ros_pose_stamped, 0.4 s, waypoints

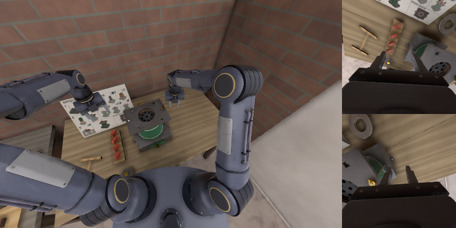R 538 -56 1029, 10 0 -100, 5 -100 0, 38. L 425 346 1105, 0 0 -100, 60 -80 0, 72. Base. Camera 45 -4 1592, 60 -4 -80, -6 -100 0
right_pose: {position: {x: 0.5383, y: -0.0555, z: 1.0287}, orientation: {x: 0.998, y: 0.027, z: 0.050, w: 0.000}}
right_gripper: {position: 0.0377}
left_pose: {position: {x: 0.4248, y: 0.3460, z: 1.1048}, orientation: {x: 0.949, y: 0.317, z: 0.000, w: 0.002}}
left_gripper: {position: 0.0721}
base: {forward: 0.0000, left: 0.0000, turn_left: 0.000}

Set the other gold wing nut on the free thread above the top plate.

right_pose: {position: {x: 0.6452, y: -0.0934, z: 0.9060}, orientation: {x: 0.963, y: 0.247, z: 0.109, w: -0.025}}
base: {forward: 0.0000, left: 0.0001, turn_left: 0.000}
